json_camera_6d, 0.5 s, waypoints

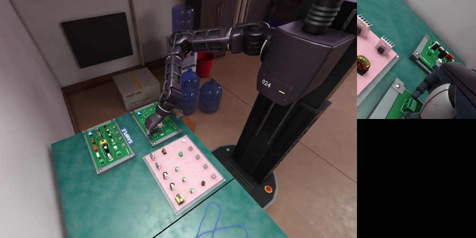R -108 72 782, -3 69 72, -85 36 -38, 14, tips 13 21 104, 13 57 105, 6 38 55, -9 34 49, -18 34 44. Base. Camera 640, 1 -69 -73
{"arm": {"position": [-0.108, 0.072, 0.782], "rotation": [0.527, 0.625, -0.575, -0.849, 0.363, -0.384], "gripper": 0.014, "thumb": [0.013, 0.021, 0.104], "index": [0.013, 0.057, 0.105], "middle": [0.006, 0.038, 0.055], "ring": [-0.009, 0.034, 0.049], "little": [-0.018, 0.034, 0.044]}, "base": [0.000, 0.000, 0.000]}

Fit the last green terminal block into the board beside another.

{"arm": {"position": [-0.097, 0.057, 0.754], "rotation": [0.705, 0.523, -0.479, -0.708, 0.492, -0.506], "gripper": 0.015, "thumb": [0.013, 0.020, 0.104], "index": [0.013, 0.059, 0.106], "middle": [0.005, 0.036, 0.061], "ring": [-0.009, 0.034, 0.053], "little": [-0.018, 0.034, 0.049]}, "base": [0.000, 0.000, 0.000]}
